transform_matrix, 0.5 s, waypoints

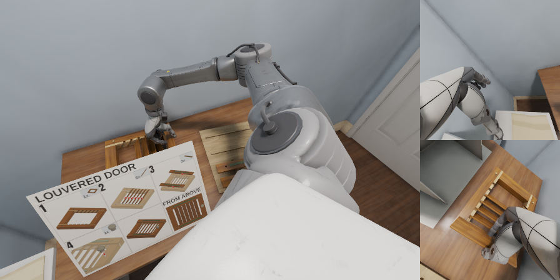R 539 -372 91, -30 -43 -85, 50 69 -52, 18, tips 15 26 134, 17 71 135, 7 49 68, -11 46 61. L 583 304 578, 0 0 -100, -100 0 0, 104, tips 9 10 133, 25 -112 135, 6 -113 135, -11 -113 131. Base. Head -54 50. Camera 102 -63 691, 38 -52 -77, -81 -59 0
right matrix: -0.816 0.496 -0.296 0.539 0.577 0.694 -0.431 -0.372 -0.009 -0.522 -0.853 0.091; gripper: 0.018; thumb: 0.015 0.026 0.134; index: 0.017 0.071 0.135; middle: 0.007 0.049 0.068; ring: -0.011 0.046 0.061
left matrix: 0.000 -1.000 -0.002 0.583 -1.000 0.000 0.002 0.304 -0.002 0.002 -1.000 0.578; gripper: 0.104; thumb: 0.009 0.010 0.133; index: 0.025 -0.112 0.135; middle: 0.006 -0.113 0.135; ring: -0.011 -0.113 0.131
base: 0.000 0.000 0.000
head: -0.941 0.870

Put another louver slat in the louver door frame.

right matrix: -0.828 0.418 -0.373 0.634 0.560 0.603 -0.568 -0.259 -0.012 -0.679 -0.734 0.085; gripper: 0.002; thumb: 0.015 0.038 0.131; index: 0.018 0.060 0.132; middle: 0.007 0.048 0.068
left matrix: 0.000 -1.000 -0.001 0.583 -1.000 0.000 0.000 0.305 0.000 0.001 -1.000 0.578
head: -0.939 0.869
